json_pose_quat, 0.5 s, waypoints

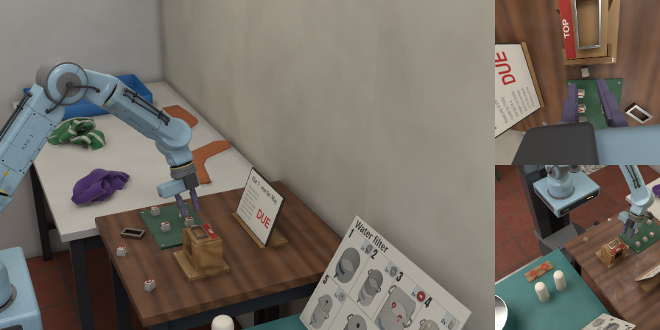R 613 35 122, 15 -30 -94, -99 -10 -12, 26. Base. Camera 96 -1497 991, 36 83 -42, 91 -41 -1
{"arm": {"position": [0.613, 0.035, 0.122], "rotation": [0.059, 0.725, -0.669, 0.157], "gripper": 0.026}, "base": [0.000, 0.000, 0.000]}

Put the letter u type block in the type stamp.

{"arm": {"position": [0.624, 0.045, 0.042], "rotation": [0.118, 0.739, -0.651, 0.131]}}
